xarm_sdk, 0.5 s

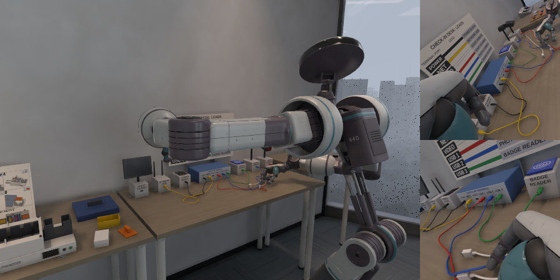R 624 -211 832, -26 78 -57, 96 29 -4, 12, tips 22 35 154, 23 81 155, 9 55 93. L 595 493 1086, 14 -10 -98, -60 78 -17, 9, tips 24 -38 133, 26 -80 135, 9 -54 93. Base. Camera -558 1058 1425, 81 -56 -18, -57 -82 0
right.set_servo_cartesian([623.7, -211.2, 832.3, -175.8, -55.2, 103.4])
right.set_gripper_position(87)
right.move_thumb(21.6, 35.1, 153.5)
right.move_index(23.2, 80.8, 154.6)
right.move_middle(8.9, 54.5, 93.3)
left.set_servo_cartesian([595.1, 492.5, 1086.2, -170.2, 2.9, -141.8])
left.set_gripper_position(64)
left.move_thumb(24.3, -37.6, 133.3)
left.move_index(26.2, -79.6, 135.2)
left.move_middle(8.8, -54.4, 92.8)
base.move(0.0, 0.0, 0.0)

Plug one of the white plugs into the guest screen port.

right.set_servo_cartesian([624.4, -184.4, 819.9, -175.8, -55.2, 103.4])
right.move_thumb(21.4, 35.2, 153.5)
right.move_index(23.0, 80.8, 154.8)
right.move_middle(8.9, 54.5, 92.5)
left.move_thumb(24.4, -37.0, 133.5)
left.move_index(25.7, -80.0, 135.0)
left.move_middle(8.8, -54.4, 92.9)
